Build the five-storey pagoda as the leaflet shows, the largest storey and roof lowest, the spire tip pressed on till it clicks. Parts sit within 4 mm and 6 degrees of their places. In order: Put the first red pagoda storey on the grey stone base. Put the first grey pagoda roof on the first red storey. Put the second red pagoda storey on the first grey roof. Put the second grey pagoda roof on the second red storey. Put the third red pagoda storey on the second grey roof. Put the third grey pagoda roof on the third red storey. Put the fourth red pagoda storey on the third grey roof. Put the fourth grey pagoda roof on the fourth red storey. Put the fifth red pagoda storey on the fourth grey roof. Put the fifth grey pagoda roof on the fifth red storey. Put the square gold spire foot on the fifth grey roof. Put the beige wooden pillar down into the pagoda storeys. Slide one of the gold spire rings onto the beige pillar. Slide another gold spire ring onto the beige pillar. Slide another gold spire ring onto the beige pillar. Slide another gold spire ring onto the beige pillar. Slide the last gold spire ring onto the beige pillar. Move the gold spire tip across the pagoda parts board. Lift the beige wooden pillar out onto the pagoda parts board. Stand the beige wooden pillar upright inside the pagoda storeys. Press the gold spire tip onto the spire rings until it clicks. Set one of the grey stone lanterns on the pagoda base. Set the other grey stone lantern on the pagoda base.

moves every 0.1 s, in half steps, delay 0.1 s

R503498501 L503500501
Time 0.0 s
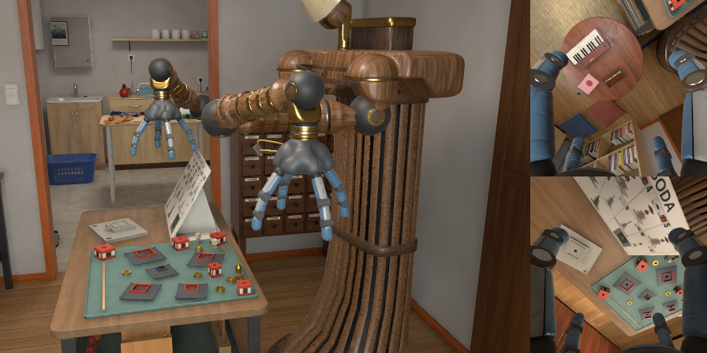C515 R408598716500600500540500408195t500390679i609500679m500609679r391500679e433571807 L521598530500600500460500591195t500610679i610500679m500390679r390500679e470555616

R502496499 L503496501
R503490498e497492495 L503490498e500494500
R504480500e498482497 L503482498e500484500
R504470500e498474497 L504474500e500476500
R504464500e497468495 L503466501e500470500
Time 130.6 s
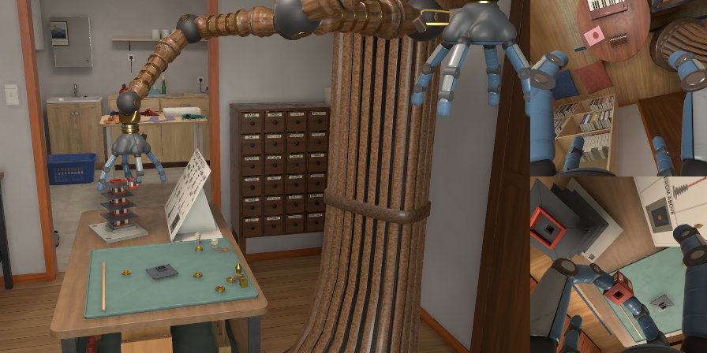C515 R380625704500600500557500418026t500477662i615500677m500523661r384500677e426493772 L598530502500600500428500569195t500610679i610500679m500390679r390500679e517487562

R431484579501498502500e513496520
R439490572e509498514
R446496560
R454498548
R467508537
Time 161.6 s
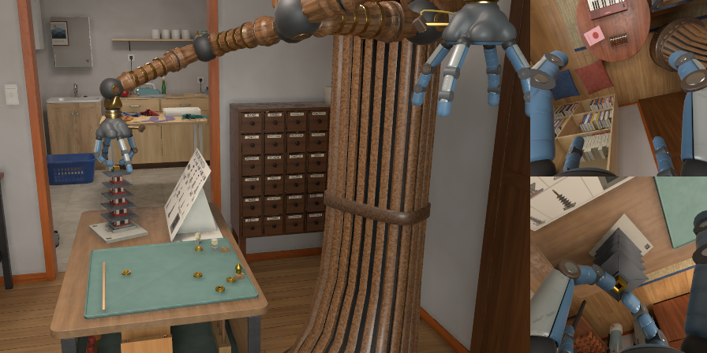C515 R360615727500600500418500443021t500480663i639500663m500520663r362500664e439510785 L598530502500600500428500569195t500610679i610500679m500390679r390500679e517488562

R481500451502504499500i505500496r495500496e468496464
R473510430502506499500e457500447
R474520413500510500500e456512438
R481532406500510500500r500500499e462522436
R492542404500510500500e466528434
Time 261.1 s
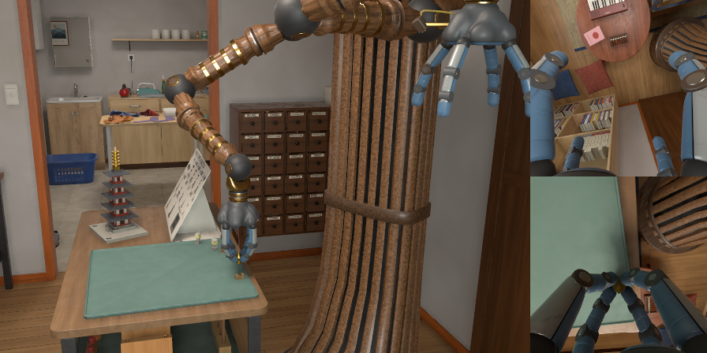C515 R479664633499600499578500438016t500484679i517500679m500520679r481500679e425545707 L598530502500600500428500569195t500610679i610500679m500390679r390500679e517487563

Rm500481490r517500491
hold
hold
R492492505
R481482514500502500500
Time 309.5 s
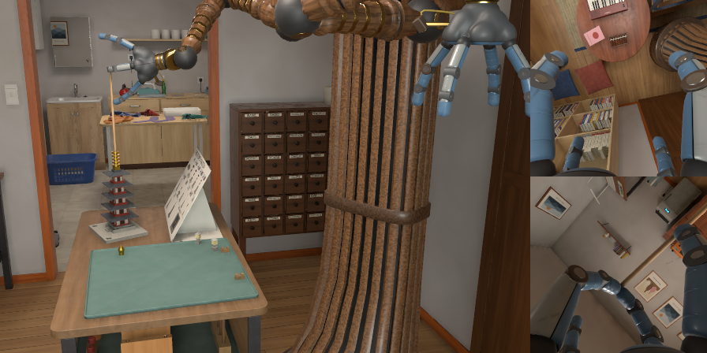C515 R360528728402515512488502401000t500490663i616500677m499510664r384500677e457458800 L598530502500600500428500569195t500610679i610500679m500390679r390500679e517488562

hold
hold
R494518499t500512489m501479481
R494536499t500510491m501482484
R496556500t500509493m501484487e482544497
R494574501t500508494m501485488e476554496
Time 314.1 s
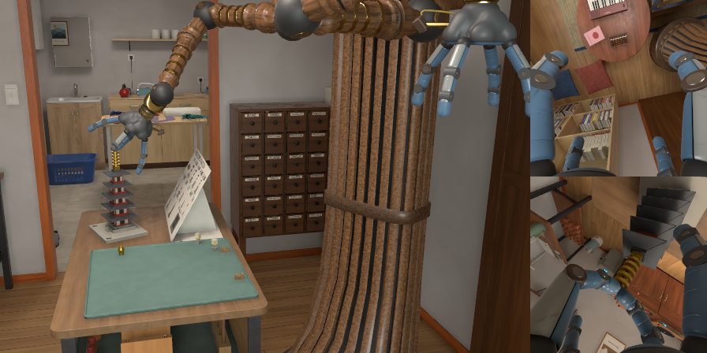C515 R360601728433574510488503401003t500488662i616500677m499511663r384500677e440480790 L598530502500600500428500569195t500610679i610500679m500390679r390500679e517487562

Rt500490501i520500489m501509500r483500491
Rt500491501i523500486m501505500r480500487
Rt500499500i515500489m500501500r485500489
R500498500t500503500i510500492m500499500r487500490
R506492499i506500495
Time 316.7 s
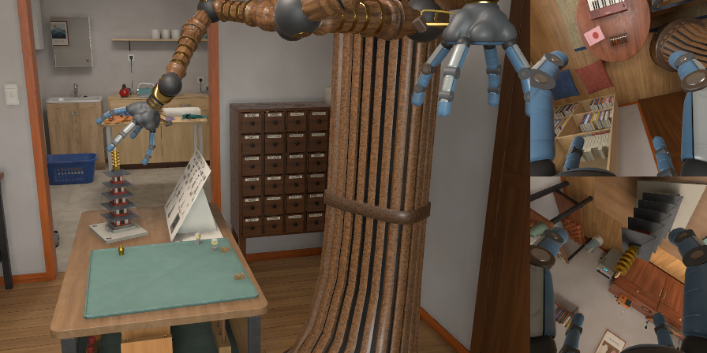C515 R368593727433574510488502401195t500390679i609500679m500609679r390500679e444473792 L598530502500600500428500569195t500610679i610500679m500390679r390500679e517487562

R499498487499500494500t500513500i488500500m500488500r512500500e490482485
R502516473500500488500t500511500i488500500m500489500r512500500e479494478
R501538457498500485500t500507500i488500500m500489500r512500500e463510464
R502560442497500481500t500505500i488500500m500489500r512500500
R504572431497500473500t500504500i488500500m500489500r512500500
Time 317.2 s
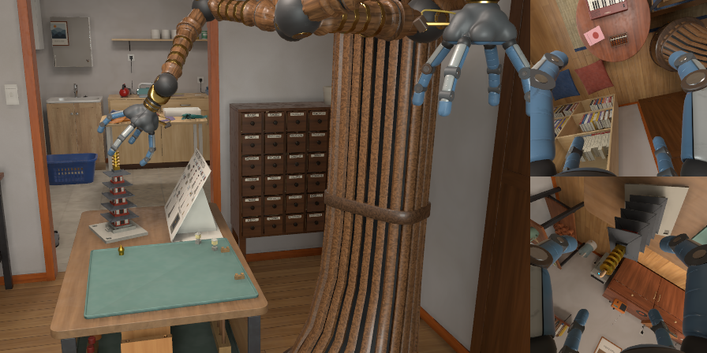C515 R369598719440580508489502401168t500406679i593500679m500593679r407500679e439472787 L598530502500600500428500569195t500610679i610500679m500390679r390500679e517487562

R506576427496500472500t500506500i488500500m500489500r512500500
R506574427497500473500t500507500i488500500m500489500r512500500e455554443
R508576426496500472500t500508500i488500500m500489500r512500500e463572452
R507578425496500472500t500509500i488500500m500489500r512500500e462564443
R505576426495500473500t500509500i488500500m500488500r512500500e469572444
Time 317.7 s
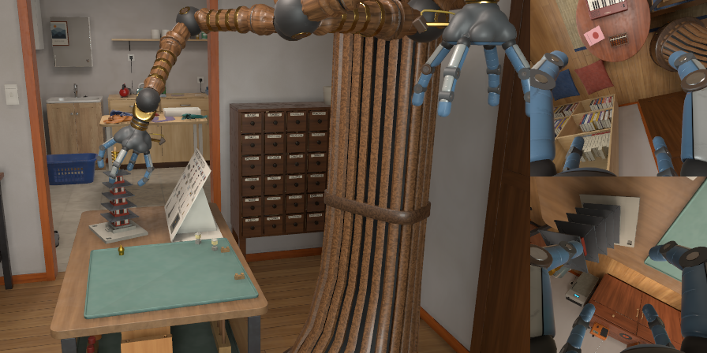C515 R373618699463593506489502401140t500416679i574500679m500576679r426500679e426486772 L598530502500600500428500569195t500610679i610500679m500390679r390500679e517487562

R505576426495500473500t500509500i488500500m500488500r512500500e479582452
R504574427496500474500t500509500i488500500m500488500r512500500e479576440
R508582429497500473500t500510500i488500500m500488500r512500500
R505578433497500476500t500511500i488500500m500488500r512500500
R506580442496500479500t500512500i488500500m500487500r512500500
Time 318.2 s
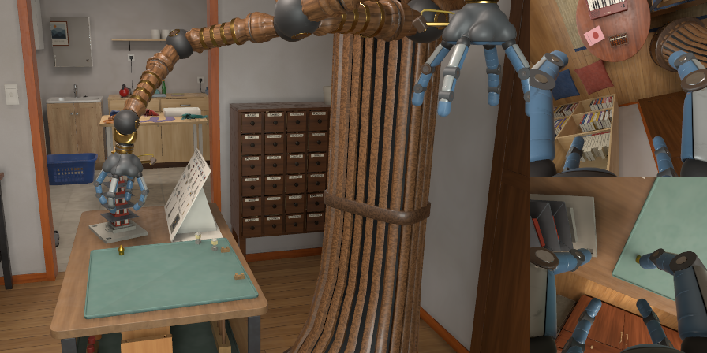C515 R376640678488599503489502401106t500432679i555500679m500558679r444500679e419507755 L598530502500600500428500569195t500610679i610500679m500390679r390500679e517488562

R504576457498500485500t500512500i488500500m500487500r512500500
R500568469496500490500t500513500i488500500m500487500r512500500e501552452
R498558482497500495500t500513500i487500500m500487500r512500500e502536466
R499548491499500498500t500513500i487500500m500487500r513500500
R499534498t500513500i494500500m500488500r511500500
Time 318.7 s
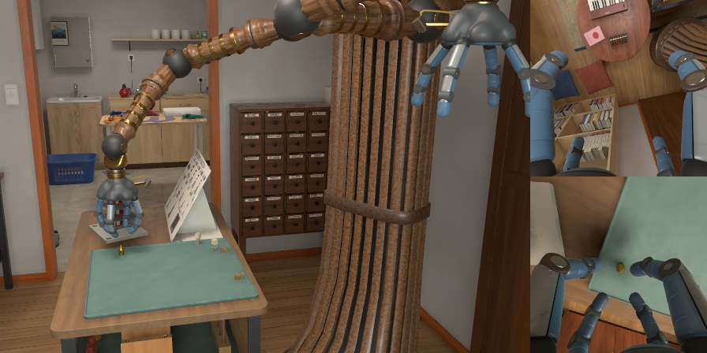C515 R377658669500600501489501401066t500453679i537500679m500538679r462500679e418523740 L598530502500600500428500569195t500610679i610500679m500390679r390500679e517488562

R500520500500500500500t500513499i494500499m500493499r506500499
R498510501t500513499m500496499r504500499
Rt500502499i493500498m500494498r506500498
Rt500501500i498500500m500499500r501500500
Ri501500500
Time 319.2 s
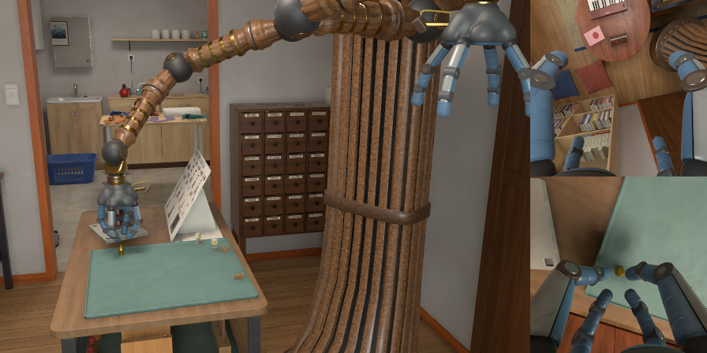C515 R377662668500600501489501401039t500468678i527500678m500527678r473500678e419527738 L598530502500600500428500569195t500610679i610500679m500390679r390500679e517488562

Rt500504499i497500499m500497498r502500499
Rt500501500i501500500m500501500r499500500
R500502500i499500500m500499500r501500500
R501502502t500502499i496500498m500496498r504500498
Rt500506497i491500496m500491496r509500496
Rt500499501i502500501m500502501r498500501
Rt500500501i501500501m500501501r500500501
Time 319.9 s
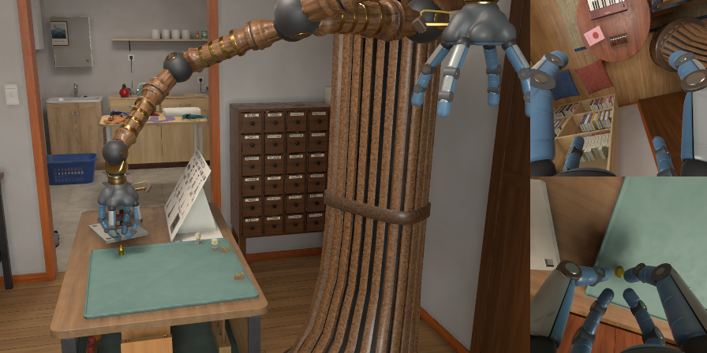C515 R378662669500600501489501401031t500472677i523500676m500522676r477500676e419527738 L598530502500600500428500569195t500610679i610500679m500390679r390500679e517488562

Rt500502499i497500499m500497499r503500499
R497508499t500499500i502500501m500503501r497500501
R497518499t500499501i505500502m500505502r495500502
R498530497497500499500t500499502
R498542497m500503501r497500501
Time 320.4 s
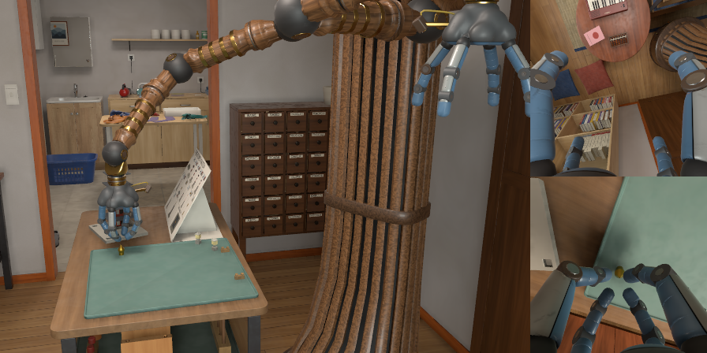C515 R378663668500600501489501401034t500471678i525500678m500525678r475500678e419528737 L598530502500600500428500569195t500610679i610500679m500390679r390500679e517488562

R496544498
R497538499
R498530501e503512486
R501522502
R498512501
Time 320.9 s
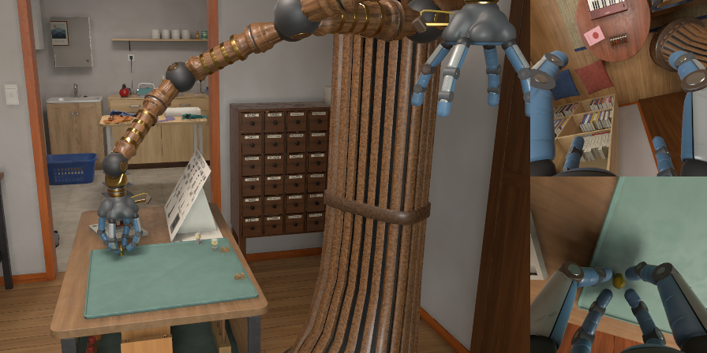C515 R377673668500600500489500401036t500472679i528500679m500528679r472500679e422536733 L598530502500600500428500569195t500610679i610500679m500390679r390500679e517488562

R497506502
hold
hold
Rt500503500i498500500m500498500r502500500
Rt500505500i495500500m500496500r504500500
Rt500505500m500496500r505500500
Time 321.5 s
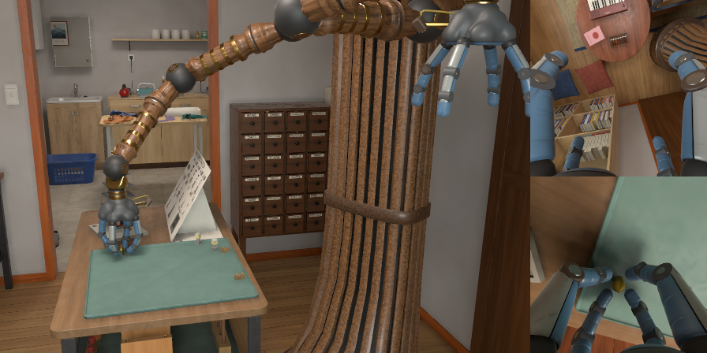C515 R377674668500600500489500401034t500473679i527500679m500527679r473500679e422536732 L598530502500600500428500569195t500610679i610500679m500390679r390500679e517488562

Rt500505500i495500500m500495500r505500500
Rt500505500i495500500m500495500r505500500
Rt500505500i495500500m500495500r505500500
Rt500505500i495500500m500495500r505500500
Rt500501500i495500500m500495500r505500500
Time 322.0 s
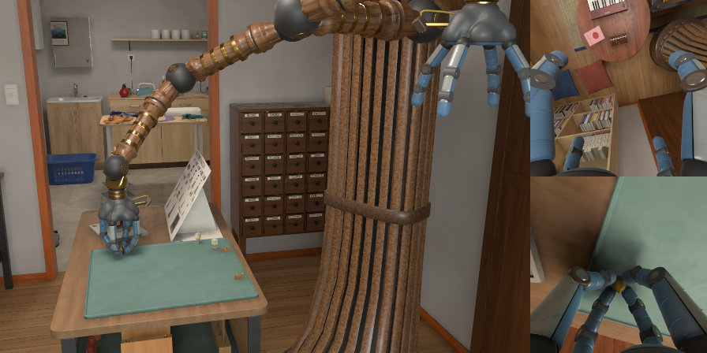C515 R377674668500600500489500401019t500482679i520500679m500520679r480500679e422536733 L598530502500600500428500569195t500610679i610500679m500390679r390500679e517488562

R498500501t500502499i498500499m500498499r502500499
R498488501t500507496i491500495m500491495r509500495
R498474501t500512493i484500490m500484490r516500490
R497462499t500515491i480500487m500479487r521500487
R498460501i480500488
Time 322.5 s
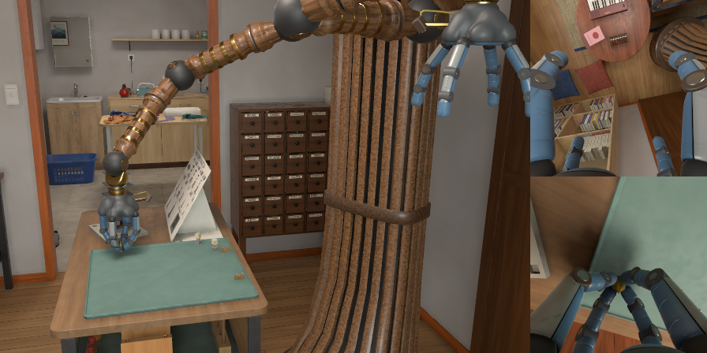C515 R377670668500600500489500401016t500483678i518500678m500519679r482500679e421534734 L598530502500600500428500569195t500610679i610500679m500390679r390500679e517488562

R497468502e490470511
R498480501i481500489
hold
hold
R500502500
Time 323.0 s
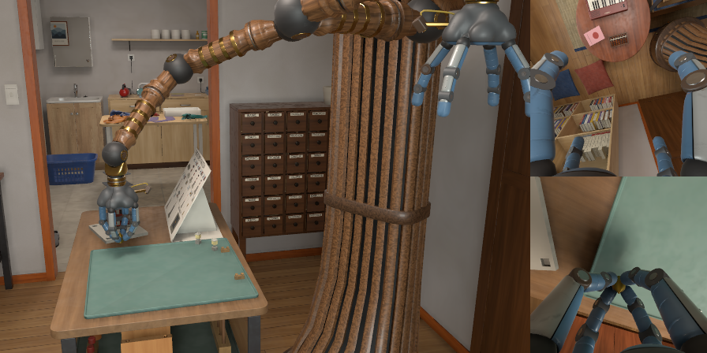C515 R377663668500600500489500401016t500483678i517500678m500518678r482500678e420528737 L598530502500600500428500569195t500610679i610500679m500390679r390500679e517488562

hold
R497500502
R495490508
R495476515
R492456529
R487438543e496450547
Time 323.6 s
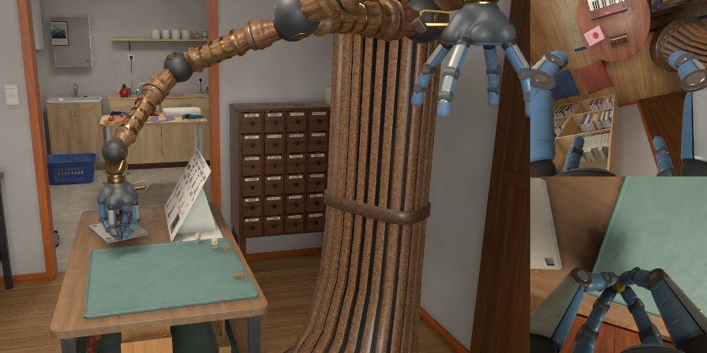C515 R377660669500600500489500401016t500483678i517500678m500518678r482500678e419526740 L598530502500600500428500569195t500610679i610500679m500390679r390500679e517488562

R485424555e498436558
R483416560e503432562
R483412563e507428564
R483412563e511432559
R483414563e515432557
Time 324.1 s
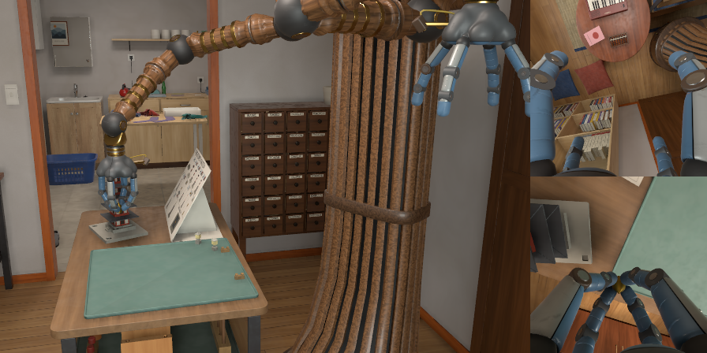C515 R374638683499600500489499401015t500483678i517500678m500518678r482500678e420510756 L598530502500600500428500569195t500610679i610500679m500390679r390500679e517488562

R480412562e517430553
R479414565e520436551
R478414566e526438550
R479416568e528444549
R476418567e528444544 Le503500493
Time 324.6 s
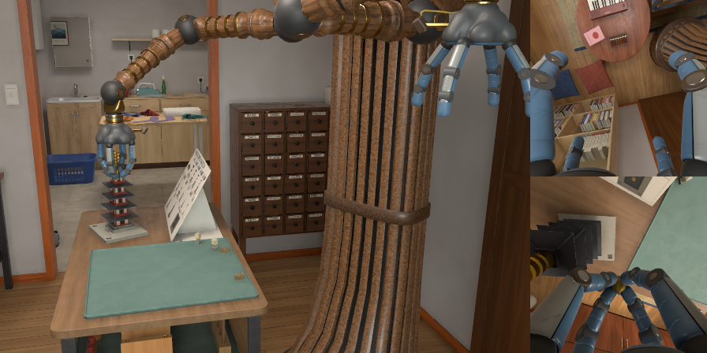C515 R369614701499600500489500401015t500483678i517500678m500518678r482500678e426492771 L598530502500600500428500569195t500610679i610500679m500390679r390500679e517487562

R477424569e530446540
R475424565e530446536
R478438559e525462529
R476446553e521466522
R481462545e518474517
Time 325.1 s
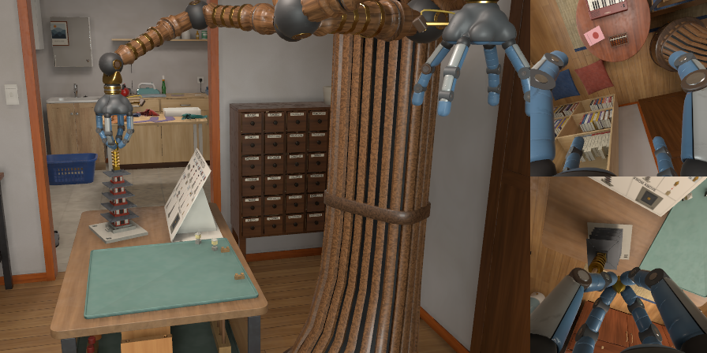C515 R364592719499600499489499401015t500483678i517500678m500518678r482500678e434479782 L598530502500600500428500569195t500610679i610500679m500390679r390500679e517488562

R484472534e512482511
R487490525t500513493i481499489r520501488e507494507
R491504515e501500502
R494510506e500500500
hold
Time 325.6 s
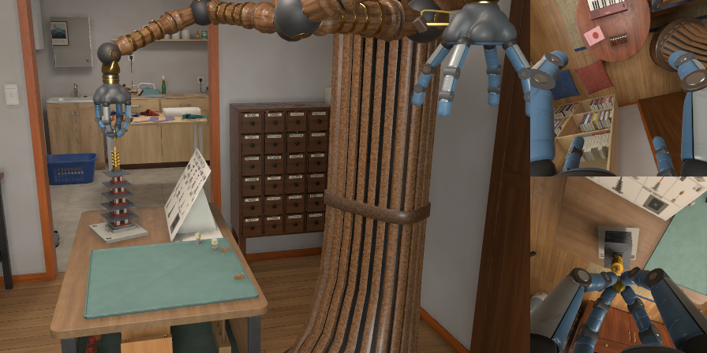C515 R361585727500600500489500401016t500483678i517500678m500518678r482500678e437476785 L598530502500600500428500569195t500610679i610500679m500390679r390500679e517488562

hold
R497502499
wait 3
R494504499
hold
hold
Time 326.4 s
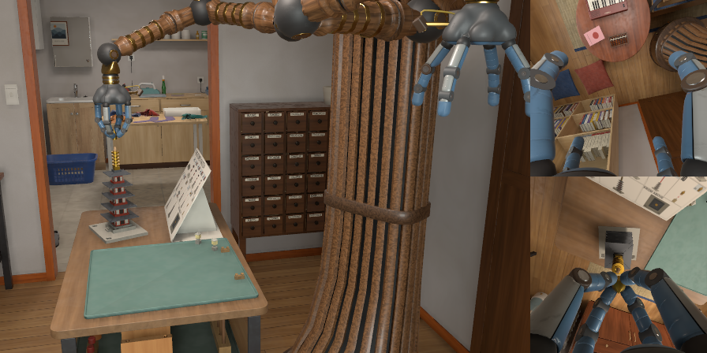C515 R360586728500600500489500401016t500483678i517500678m500518678r482500678e437476785 L598530502500600500428500569195t500610679i610500679m500390679r390500679e517488562

hold
R497514502
R497524502
R497530502
R496530500
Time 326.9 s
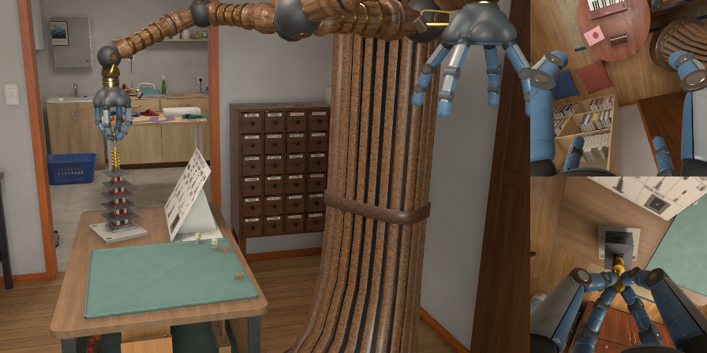C515 R360589728500600500489500401016t500483678i517500678m500518678r482500678e436477785 L598530502500600500428500569195t500610679i610500679m500390679r390500679e517488562

R497530499
R497526499
R496520500e499502498
R496516500e499500498
Re500502500
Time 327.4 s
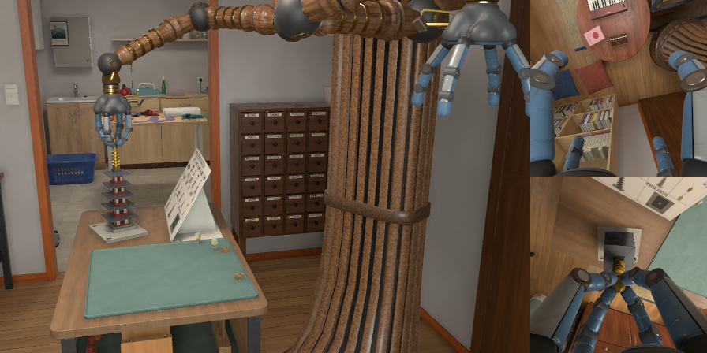C515 R360594728500600500489500401015t500483678i517500678m500518678r482500678e435481784 L598530502500600500428500569195t500610679i610500679m500390679r390500679e517488562

hold
R498510501
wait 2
R498512501
R498516501
R498518501
R497520499
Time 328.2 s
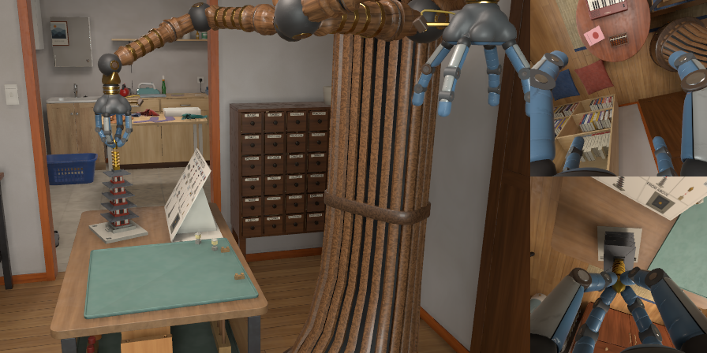C515 R360595728500600500489500401015t500483678i517500678m500518678r482500678e435482784 L598530502500600500428500569195t500610679i610500679m500390679r390500679e517488562

R497518499
R498518501
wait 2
R498514501
R498510501
R498508501
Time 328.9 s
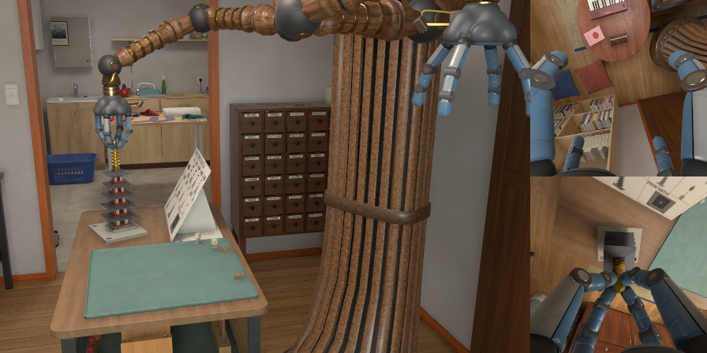C515 R360596728500600500489500401015t500483678i517500678m500518678r482500678e435483784 L598530502500600500428500569195t500610679i610500679m500390679r390500679e517488562

R498506501
R498504501
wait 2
Rt500511494i486499492m499485492r515500491
Rt500504499i495500498m500495498r505500498
Rt500499500i501500500m500501500r499500500
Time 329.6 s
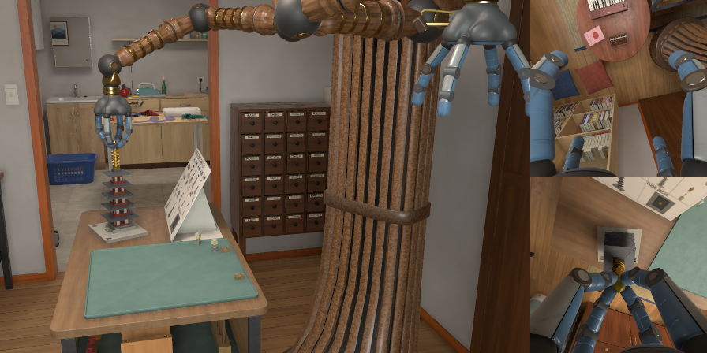C515 R360595728500600500489500401016t500483679i517500678m500518678r482500678e435483784 L598530502500600500428500569195t500610679i610500679m500390679r390500679e517488562

R496506500t500499500i501500500
Rt500498499i502500499m500501499r499500499
Rt500498499i502500499m500502499r498500499
Rt500494500i506500500m500506500r494500500
Rt500493501i507500501m500508501r492500501
Rm500505501r495500501
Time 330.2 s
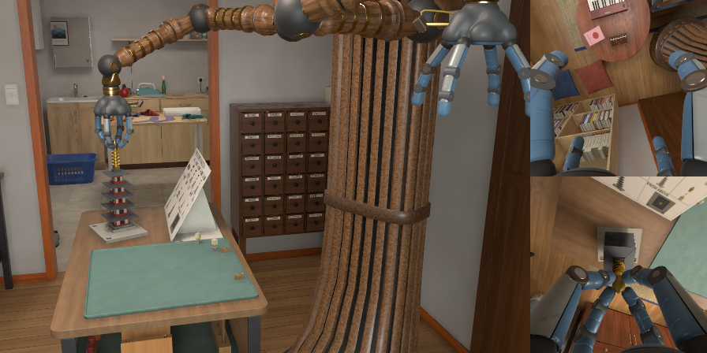C515 R360596728500600500489500401024t500478678i521500678m500522678r478500678e435483784 L598530502500600500428500569195t500610679i610500679m500390679r390500679e517488562

Rt500497500
R497502499
R497490499e499486498
R497476499e503472501
R497458499
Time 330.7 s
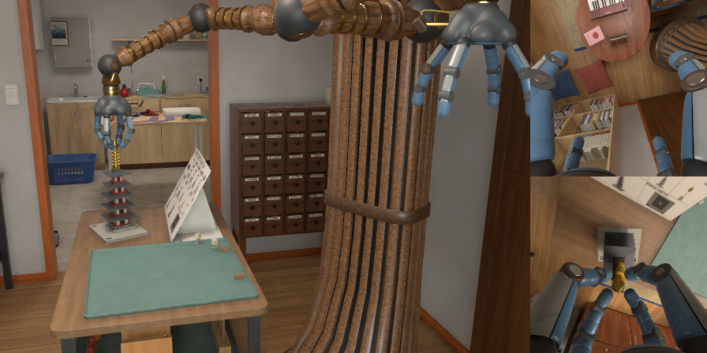C515 R360595728500600500489500401035t500473679i527500679m500527679r473500679e435482784 L598530502500600500428500569195t500610679i610500679m500390679r390500679e517488562

R497444499
R501448490500504500500
R507462481500510500500
R515484467501518502500e496472490
R519504455502526503500e494474487
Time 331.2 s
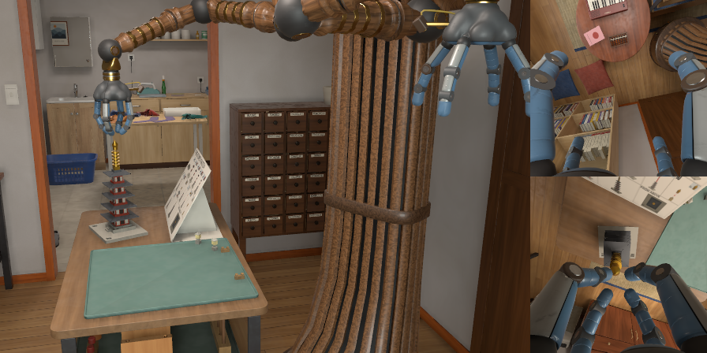C515 R362581726499600500485500401035t500472679i527500679m500527679r473500679e437473785 L598530502500600500428500569195t500610679i610500679m500390679r390500679e517488562

R524522445500530504500e484490479
R530536439500534504500e480500475
R532544438502536503500e479502473
R532544435501536506500
R533544437501536506500
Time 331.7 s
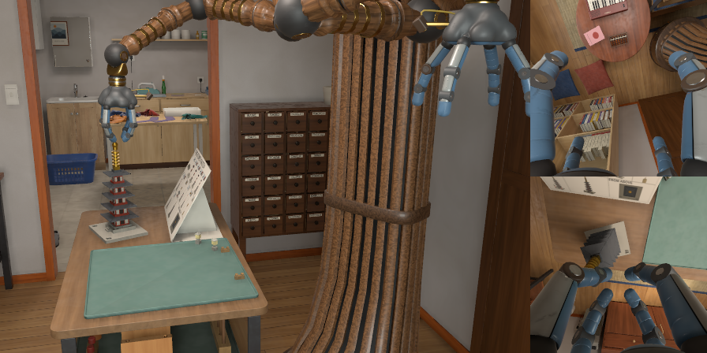C515 R370587711495600503457500410035t500472679i527500679m500527679r473500679e433471779 L598530502500600500428500569195t500610679i610500679m500390679r390500679e517488562

R531544436500534504500
R531544436500534504500e468518456
R532544438503536505500e466516450
R537546442503536505500e468522449
R540550444501536506500
